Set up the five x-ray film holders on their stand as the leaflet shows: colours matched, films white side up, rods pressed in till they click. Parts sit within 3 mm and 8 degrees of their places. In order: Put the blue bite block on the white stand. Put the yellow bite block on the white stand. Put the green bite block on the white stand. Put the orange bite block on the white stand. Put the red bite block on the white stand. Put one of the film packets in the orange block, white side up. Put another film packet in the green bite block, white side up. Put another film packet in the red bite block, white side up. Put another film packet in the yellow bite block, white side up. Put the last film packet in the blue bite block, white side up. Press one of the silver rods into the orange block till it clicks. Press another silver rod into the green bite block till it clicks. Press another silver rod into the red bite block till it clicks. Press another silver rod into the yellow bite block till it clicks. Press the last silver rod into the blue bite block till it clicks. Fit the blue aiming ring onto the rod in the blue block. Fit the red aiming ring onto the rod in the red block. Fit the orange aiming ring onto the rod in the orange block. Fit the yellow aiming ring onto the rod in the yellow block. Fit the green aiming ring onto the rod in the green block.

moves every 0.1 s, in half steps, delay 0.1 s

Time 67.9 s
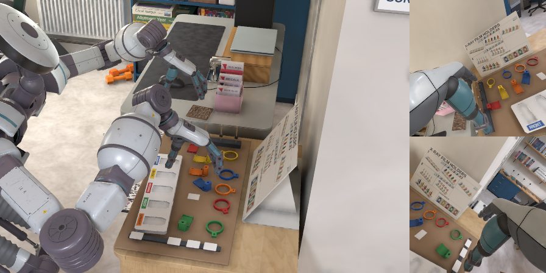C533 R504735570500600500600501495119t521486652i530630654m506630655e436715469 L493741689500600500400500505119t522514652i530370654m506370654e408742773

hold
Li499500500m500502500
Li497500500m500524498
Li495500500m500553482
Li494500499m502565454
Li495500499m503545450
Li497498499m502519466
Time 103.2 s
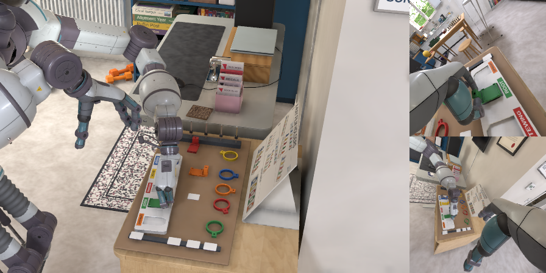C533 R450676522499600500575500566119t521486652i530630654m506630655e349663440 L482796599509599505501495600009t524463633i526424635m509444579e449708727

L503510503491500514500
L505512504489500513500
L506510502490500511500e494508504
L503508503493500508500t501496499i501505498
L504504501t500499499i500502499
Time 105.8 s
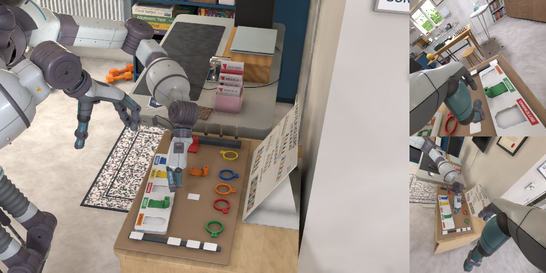C533 R450676522500600500575500566119t521486652i530630654m506630655e349663440 L491784611499600496504504600016t524468633i525416636m509446593e445703735

L578500597500504500500e483492526
L576500597500506500500
L574502596503506499500
L574500592503504499500
L571502588503504499500
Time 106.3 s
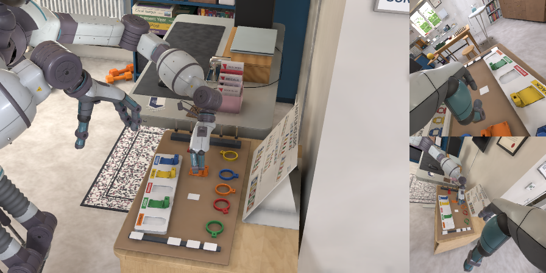C533 R450676522500600500575500566119t521486652i530630654m506630655e349663440 L511784636499600496508504600016t524468633i525416636m509446593e441702740

L558512576501504498500
L545522558
L526528535503502499500
L512528513
L502520501
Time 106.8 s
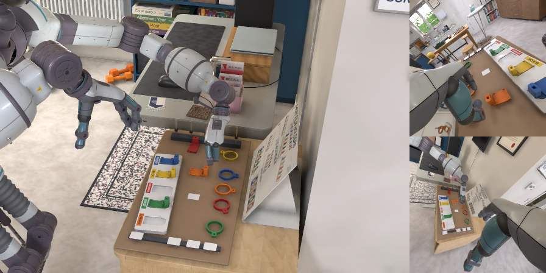C533 R450676522500600500575500566119t521486652i530630654m506630655e349663440 L521789649500600497511503599016t524468633i525416636m509446593e441704739

hold
hold
hold
L487514500
L477528500
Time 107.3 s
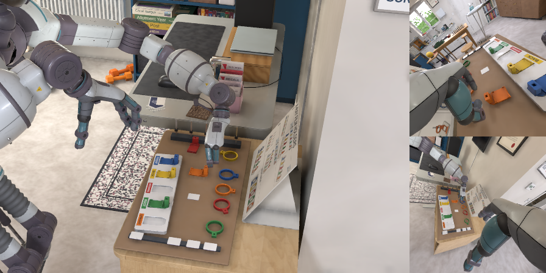C533 R450676522500600500575500566119t521486652i530630654m506630655e349663440 L520791649500600497511503599016t524468633i525416636m509446593e441705739

L474542501
L485544501501500498500
L494540500
L498530499
L502514501
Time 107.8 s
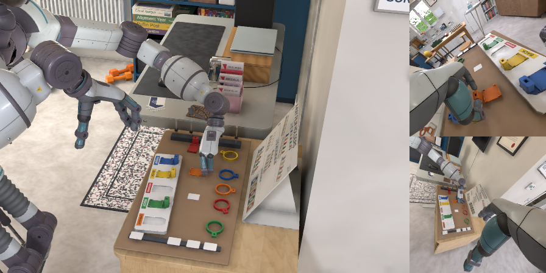C533 R450676522499600500575500566119t521486652i530630654m506630655e349663440 L516801649500600498511502599016t524468633i525416636m509446593e439709739

hold
hold
Lt500499501i500502500
Lt500495501i501506500
Lt500492500i501509500
Lt500490500i501505500
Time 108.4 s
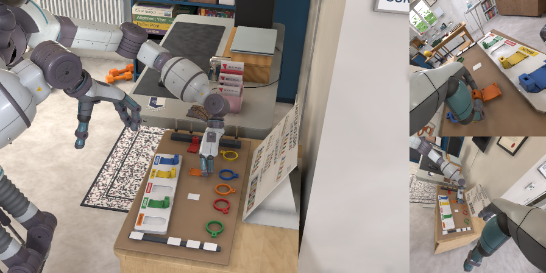C533 R450676522499600500575500566119t521486652i530630654m506630655e349663440 L517801649501600498511502599011t524465634i526420636m509446593e439710739

Lt500500499i500501499
Li501503498m500500499
Lt501500498i501506497m500500496
Lt501497498
Lt501496498m500500496
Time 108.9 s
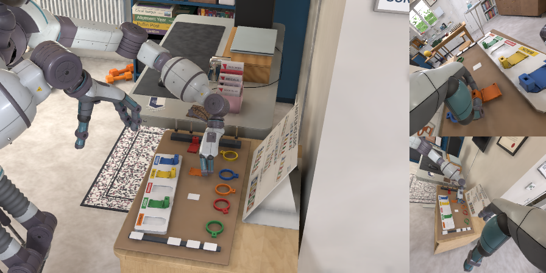C533 R450676522499600500575500566119t521486652i530630654m506630655e349663440 L517801649501600498511502599009t524464633i527424635m509446590e439710739

Lt500494498i501506498m500500496
Lm500500496
Lm500500496
Lm500500496
L500496500
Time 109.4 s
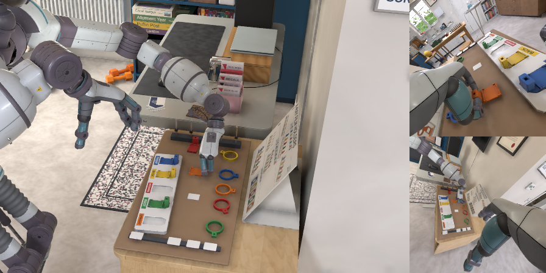C533 R450676522499600500575500566119t521486652i530630654m506630655e349663440 L517801649501600498511502599008t524464633i527424635m509446584e439710739

L498476499m500500497
L496452494
L485432469501500498500m500499498
L469430438503498497500e510460508
L453450409503498497500e516468497
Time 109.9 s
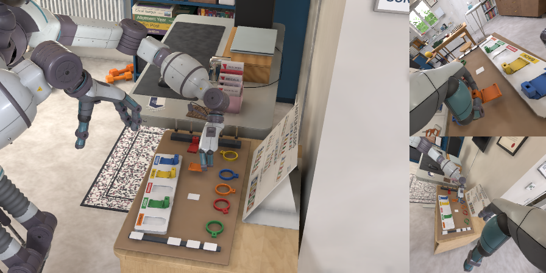C533 R450676522499600500575500566119t521486652i530630654m506630655e349663440 L514791645501600498511502599008t524464633i527424635m509445579e440704741

L444474393503496497500
L439496385502496494500
L439498383502496494500
L437500383502496494500
L439500383502496494500
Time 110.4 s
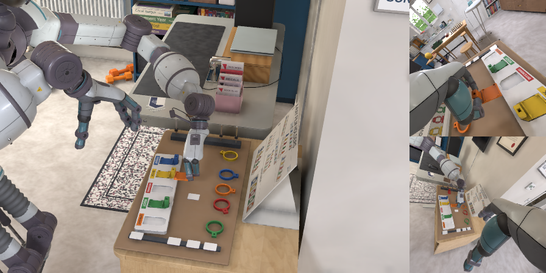C533 R450676522499600500575500566119t521486652i530630654m506630655e349663440 L500786618506600502507498600009t524463633i527424635m509445579e447702734

L439502383502496494500e538504439
L439502385502496494500e538506433
L444504393503498492500e535512432
L448510406502498494500e530522434
L461514425501498496500e520526443
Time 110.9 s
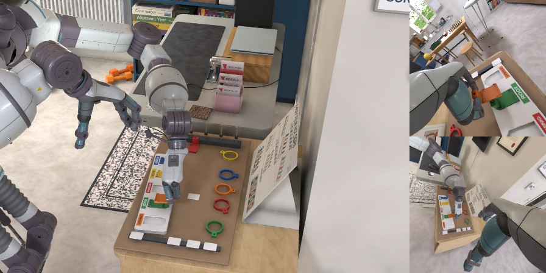C533 R450676521499600500575500566119t521486652i530630654m506630655e349663440 L485787589511599505504495600009t524463633i527424635m509445579e456704717

L469520443501498496500e504542457
L483524469e492548476
L491528488e486546491
L500518500e485534501
L500508500e487526502
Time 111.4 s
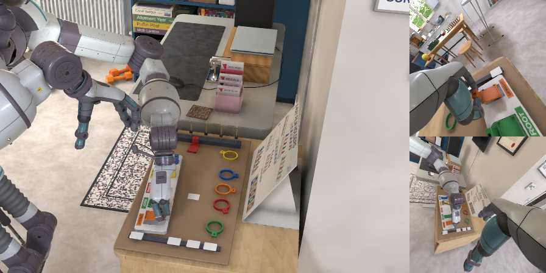C533 R450676522499600500575500566119t521486652i530630654m506630655e349663440 L480793579513599506502494600009t524463633i527424635m509445579e455714710

hold
hold
hold
L500510500496498505500
L501518498494496511500
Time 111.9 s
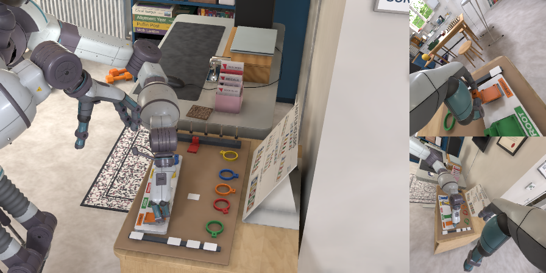C533 R450676522500600500575500566119t521486652i530630654m506630655e349663440 L480794578512599505502495600009t524463633i527424635m509445579e454717711

L500516500
L500508500
L497502497
L495502496499498502500
L497504497496500505500
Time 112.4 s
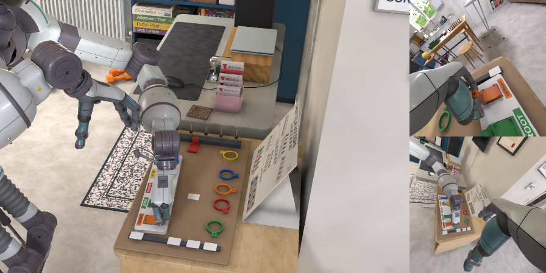C533 R450676522499600500575500566119t521486652i530630654m506630655e349663440 L479796578508600503501497600008t524463633i527424635m509445579e453718710

L499508502492500510500t502495498i501506497m500499499
L503510503489500513500
L503512503489500513500
L504512501492500512500
L504510501495500509500t502496499i501505498
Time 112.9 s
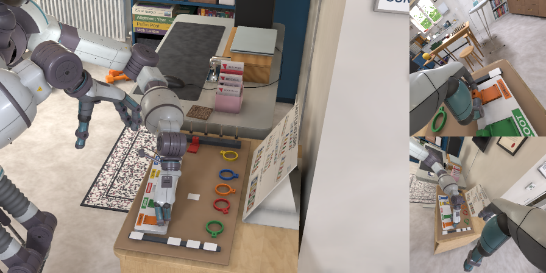C533 R450676522499600500575500566119t521486652i530630654m506630655e349663440 L480798578498600496501504600009t524463633i527424635m509444578e451721712

L504506501496500505500t500499500i500502500
Lt499500500i500499500
Lt500501500
Lt500501500i500499500
Lt500502500i500499500
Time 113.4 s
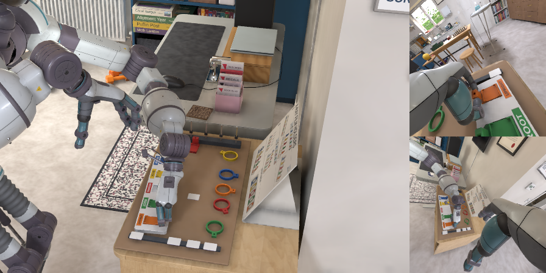C533 R450676522500600500575500566119t521486652i530630654m506630655e348663440 L480799578495600494501506600011t524465633i527423635m509444578e451722712

L500502500t500504500i500497500
Lt500505501i499496500
Lt500503500m500501502
Lt500499500i499497500m500501507
Lm500500507
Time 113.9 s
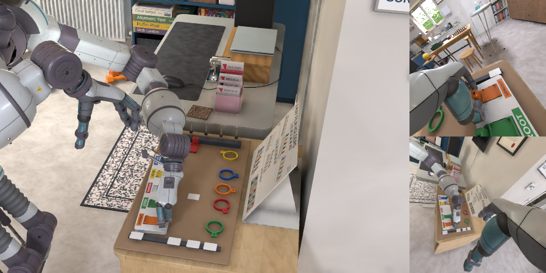C533 R450676522499600500575500566119t521486652i530630654m506630655e349663440 L480799578495600494501506600017t524469633i526418635m509445581e451722712

Lt500498500m500500507
Lm500500507
Lm500501506
hold
L500496500t501501500i500498500
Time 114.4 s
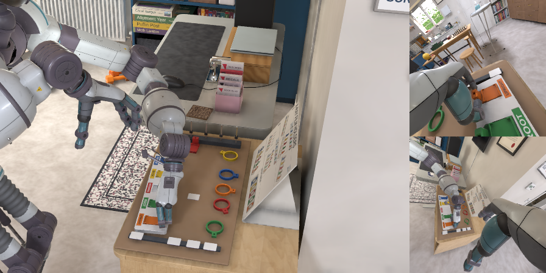C533 R450676522499600500575500566119t521486652i530630654m506630655e349663440 L480799578495600494501506600015t524467633i526417635m509445592e451722712

L500476500t500505500i499494500m500500501e509482505
L501450503t500509502i499491500
L505428521500510500500t499510505i498490504
L509424546502522501500t497510510i497492509
L518440583503536499500t496509514i498494513
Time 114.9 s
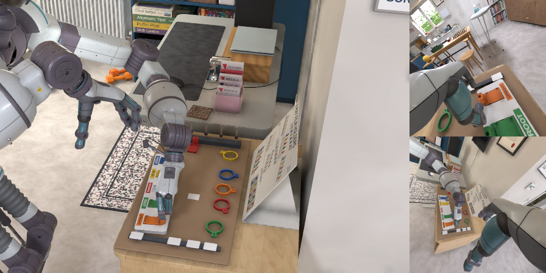C533 R450676521500600501575500566119t521486652i530630654m506630655e349663440 L481786583496600495508506600034t523479639i523404641m509446593e452715717

L523466610503548499500t499509514i498491514
L528490626502554501500t502508509i499493509
L529500629502556501500t503511504i500490504
L529506629502554501500t502511501i500489501
L527508628502554501500t500511500i500487500
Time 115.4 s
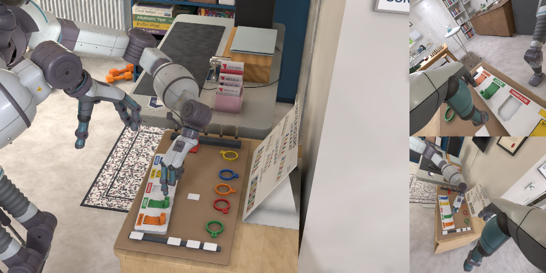C533 R450676522500600500575500566119t521486652i530630654m506630655e349663440 L487782613497600497550504586058t523496654i521388655m509446593e447710728

L527508628503556499500t498511499i500491500
L529506629504556499500t498511499i500493500e499474515
L529506629504554499500t499509499i500492499e502472511
L529506629504554499500e500474513
L526510630503556499500e500480513
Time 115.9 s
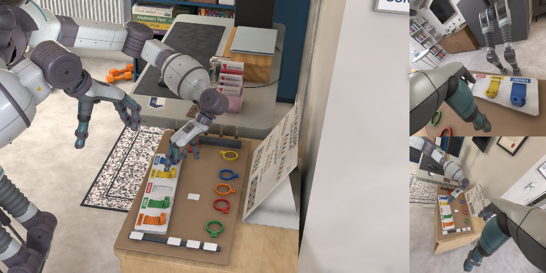C533 R450676522499600500575500566119t521486652i530630654m506630655e349663440 L494784646498600498584503553081t521511652i521375654m509446593e446705734

L527508628503556499500e500478513
L527506628503554499500
L526506624503552499500
L523506610503546499500
L519504591504538499500
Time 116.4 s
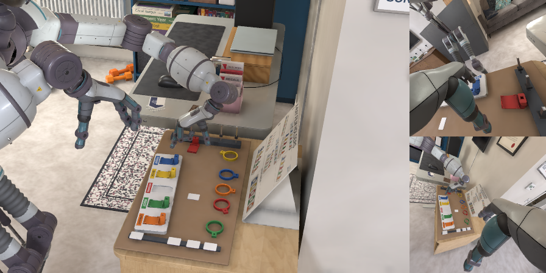C533 R450676522500600500575500566119t521486652i530630654m506630655e349663440 L501785677499600498599502510081t521511652i521375654m509446593e444700738

L514504569505528498500
L511504548503520499500t500499501i500499500
L506502525503512499500t500502500i500496499
hold
hold
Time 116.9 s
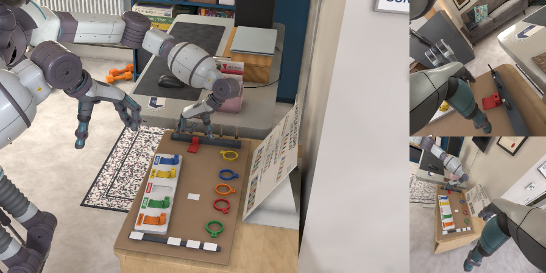C533 R450676522499600500575500566119t521486652i530630654m506630655e349663440 L503786688499600499600501495083t521513652i521372653m509446593e443698740

hold
L500502500500500500500t500501500
hold
hold
hold
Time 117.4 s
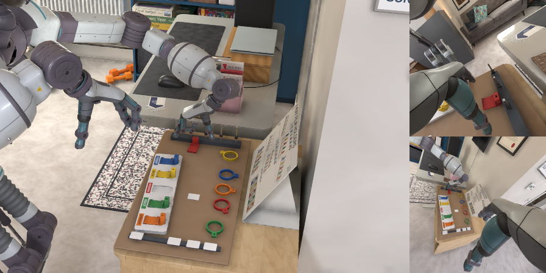C533 R450676522499600500575500566119t521486652i530630654m506630655e349663440 L503786688499600500600501495085t521514652i521372653m509446593e443699740

hold
L522498499500500494500
L546500497500500487500
L563500497500500481500
L565508497498500480500
L554524498500500483500
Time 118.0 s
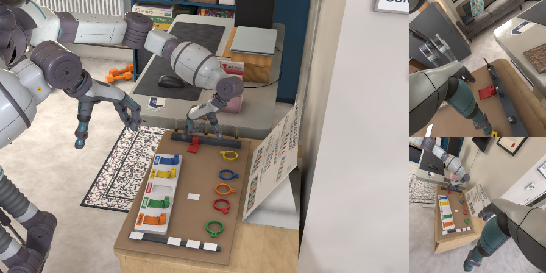C533 R450676522499600500575500566119t521486652i530630654m506630655e349663440 L515786688510599499599490495084t521514652i521372653m509445593e446698736

L537542498500500487500
L517544500
L506532502
L500516500
hold
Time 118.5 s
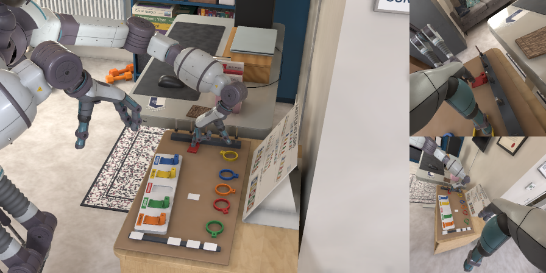C533 R450676522499600500575500566119t521486652i530630654m506630655e349663440 L520795688515599499599485495084t521514652i521372653m509445593e448702733

hold
hold
L500502500
L500504500
L500504500498502499500
L500504500
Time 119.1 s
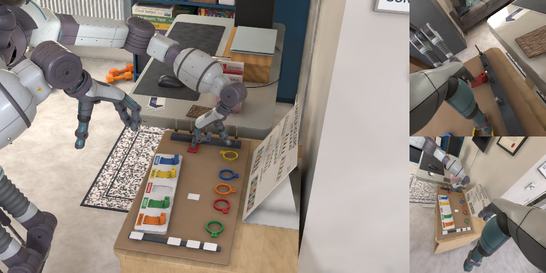C533 R450676522499600500575500566119t521486652i530630654m506630655e349663440 L520795688516599499599484495084t521514652i521372653m509445593e448702733

L500504500
L500504500
L500504500
L500506500e503494499
L500506500
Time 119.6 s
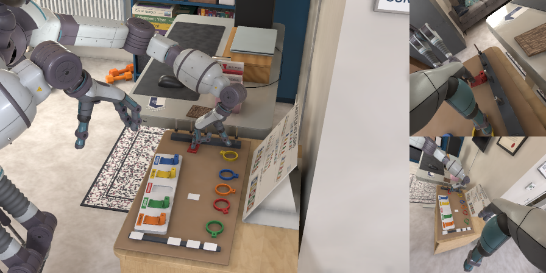C533 R450676522499600500575500566119t521486652i530630654m506630655e349663440 L520796688516599498599484494084t521514652i521372653m509445593e448702733

L500504500
L500504500
L500506500i500498499
L500506500i500497499
L500500500
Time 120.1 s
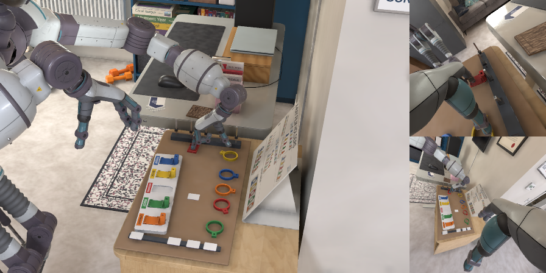C533 R450676522500600500575500566119t521486652i530630654m506630655e349663440 L520797687516599498599484494084t521514652i521373653m509445593e448702732

Li501496499
hold
hold
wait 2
L501500503501498498500
hold
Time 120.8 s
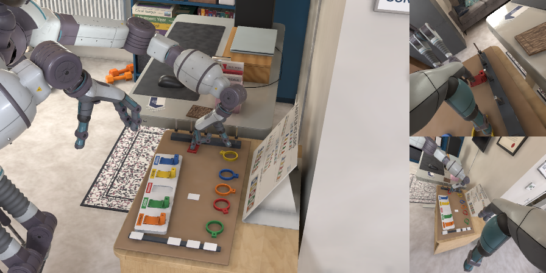C533 R450676522499600500575500566119t521486652i530630654m506630655e349663440 L520797687516599498599484494085t521514652i522370653m509445593e448702732

L500500494
L497500480i500499500
L495500473
L493500472
L492500474i499500500
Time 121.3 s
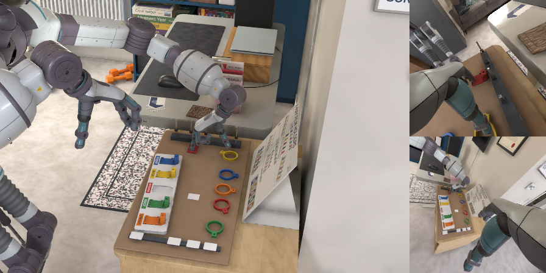C533 R450676522499600500575500566119t521486652i530630654m506630655e349663440 L520797684516599499598483495086t521514652i522369652m509445593e448702731

L492502474
L495502473i499501500
L495500473
L493500472
L492500474
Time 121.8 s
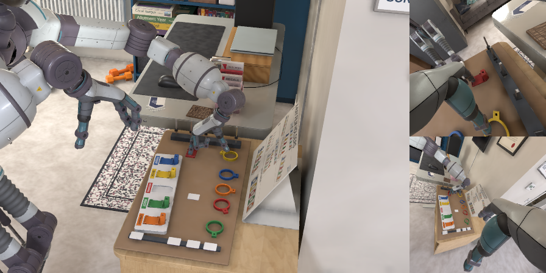C533 R450676522499600500575500566119t521486652i530630654m506630655e349663440 L518797677517599499598483495085t521514652i521370652m509445593e449703729

L494500475
L495498477500500500500i500501500
L496478486
L497454497501500503500t500494501i500509502
L483444507501500509500t500490501i500512502
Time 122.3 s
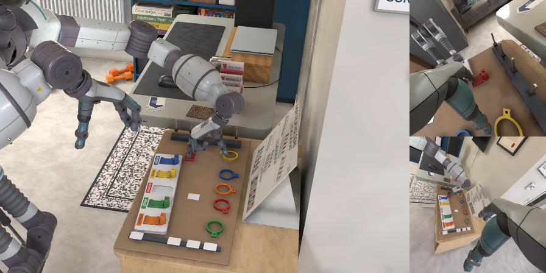C533 R450676522499600500575500566119t521486652i530630654m506630655e349663440 L516794672516599499598484495084t521514652i521372653m509445593e450702729

L461454508501500515500t500489501i500513502
L444474508500500517500t500490500i500511500
L438490508500500517500t500490500i500510500
L447500507501500515500t500489500i500510498
L463502502500500511500t500490500i500510493
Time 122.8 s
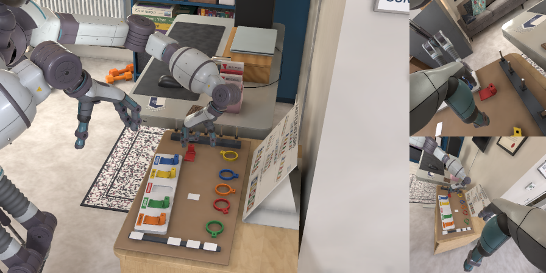C533 R450676522499600500575500566119t521486652i530630654m506630655e349663440 L504786674505600500600495494057t522496653i521392654m509445593e447700734

L480502502t500490494i501510487
Lt502489486i503509484
L500500500t502491484i503508488
Lt502494487i502508494
Lt500494493i500503499
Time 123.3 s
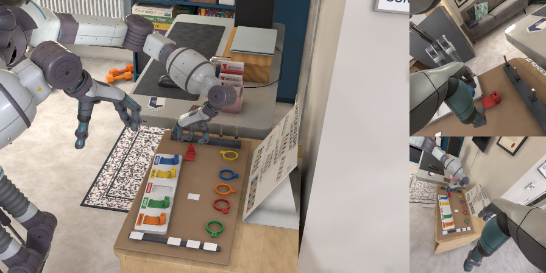C533 R450676522499600500575500566119t521486652i530630654m506630655e349663440 L501786674501600500600499494031t524479638i525409635m509446593e446700735

Lt500495497i500504500
hold
hold
Lt500498500i500501500
Lt500499500
Lt500498499i500502499m500500499
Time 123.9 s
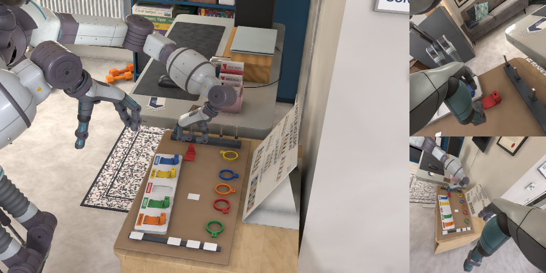C533 R450676522499600500575500566119t521486652i530630654m506630655e349663440 L501786674501600500600499494020t524471633i525416635m509445592e446700735

Lt500499500i500501500m499500500
hold
Lt500497500i500502500m500500499
Lt500498500i500499500m500500501
Lm500500501
Lm500500501
hold
L500500500500496500500
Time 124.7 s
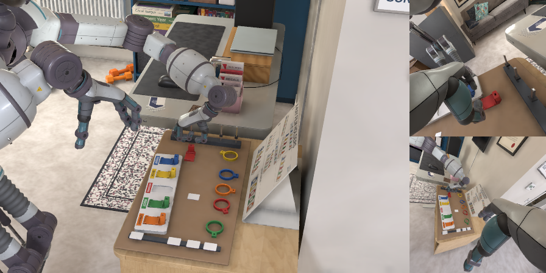C533 R450676522499600500575500566119t521486652i530630654m506630655e349663440 L501786674501600500600499494018t524469633i525415635m508446593e446700735

L502500505499482502500
L507502511499464502500
L509504518499440502500e478502526
L510508520497422501500e468504537
L513508524497410503500e456506548
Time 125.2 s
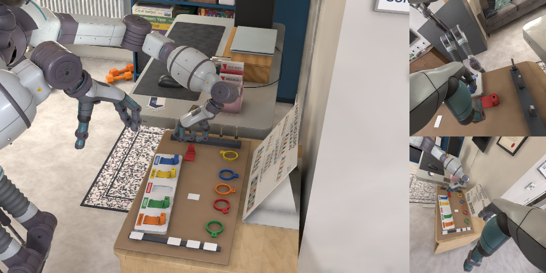C533 R450676522500600500575500566119t521486652i530630654m506630655e349663440 L502787677500600501594500533018t524469633i525415635m508446593e442701740

L513510524495406502500t500498500i500501500
L513510524496404501500
L513508524496406501500t500498499i500502499m500500499
L511508523494412500500t500499500i500501500m501500500
L510508520494420498500t500501500i500500501m501500500
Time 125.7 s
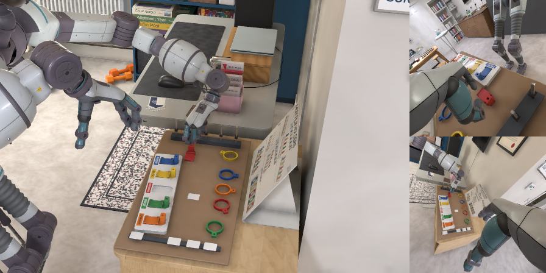C533 R450676522500600501575500566119t521486652i530630654m506630655e348663440 L506789682498600498540503592015t524466633i526416634m509446593e427703754

L507506517497436497500t500499500i500502500m500500499
L505504510497454497500t500499500i500501500m499500500
L502502505497476497500t500500499
Lt500498499i500503499m500500499
Lt500501500i500500501m500500501
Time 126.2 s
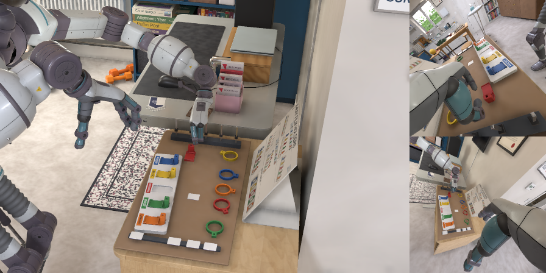C533 R450676522500600500575500566119t521486652i530630654m506630655e349663440 L507790685500600496506504600014t524466632i526418635m508446592e419702761

Lt500499500i500502500m500500499
L498504499t500500501i500500501m500500501
L487514500t500499500i500502499
L477526500500498500500t500499500i500501500
L474540501i500499500
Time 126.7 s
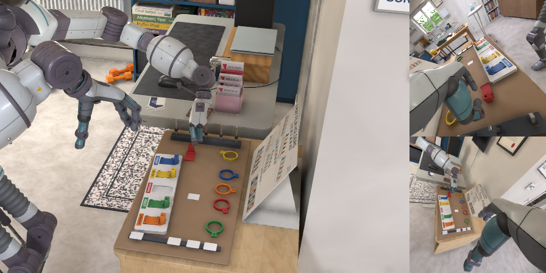C533 R450676522499600500575500566119t521486652i530630654m506630655e349663440 L505793685500600496505504600012t524465633i526419635m508446593e417702761

L483546500498498499500i500499500
L492542499e501512496
L498530499
L502514501500500500500
hold
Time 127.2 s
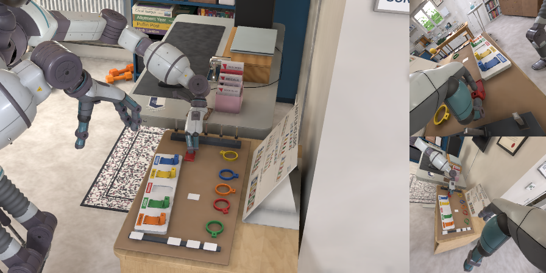C533 R450676522500600500575500566119t521486652i530630654m506630655e349663440 L502801685500600495504505600012t524464633i526419635m508446593e417705761

hold
Lt500499500i500501500
Lt500496500i501505500
hold
Li500505500
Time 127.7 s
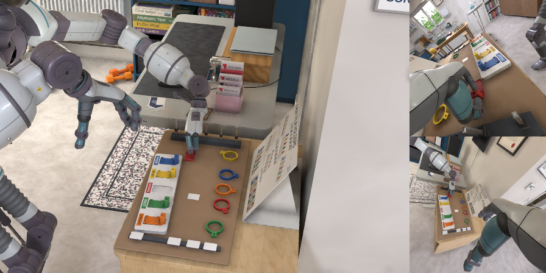C533 R450676522499600500575500566119t521486652i530630654m506630655e349663440 L502802685500600495504505600007t524461633i527422635m508446593e417705761

Li500505500
Lt500499500i500505500
Lt500497500i501505500
Lt500500499i500501500
Lt500498498i500502498m500500497
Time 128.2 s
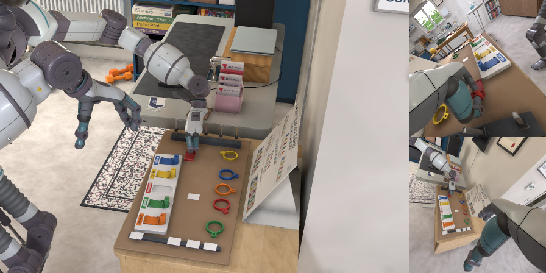C533 R450676522499600500575500566119t521486652i530630654m506630655e349663440 L502801685500600495504505600003t524460633i527427636m508446593e417705761

Lt501495498i501504497m500501496
Lm500500496
Lt501494498i501505498m500500496
Li501506498m500500496
Lm500500496
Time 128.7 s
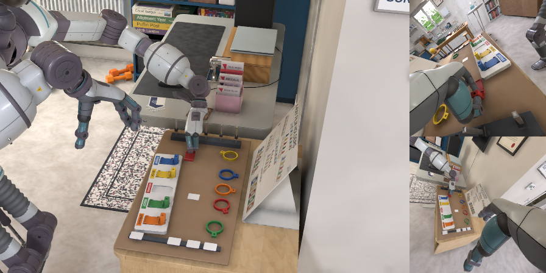C533 R450676522499600500575500566119t521486652i530630654m506630655e349663440 L502802685500600495504505600002t525459632i527428635m509446586e417705761

Lm500500496
L500496500t500494498m500500496
L500474500
L499450496500502500500m500499497
L496432482502514501500
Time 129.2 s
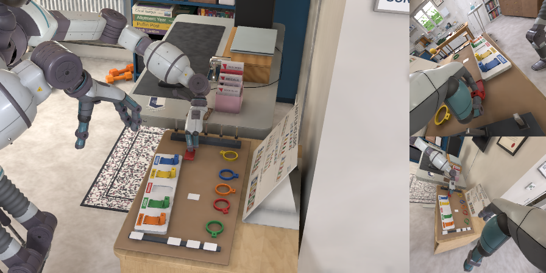C533 R450676522499600500575500566119t521486652i530630654m506630655e349663440 L502797685500600495505505600002t524459632i527428635m509445581e416703762

L488432462501528503500
L480444425503552503500
L473462397508570503500
L468482374509582503500e603510411
L464492367509586503500e609510396
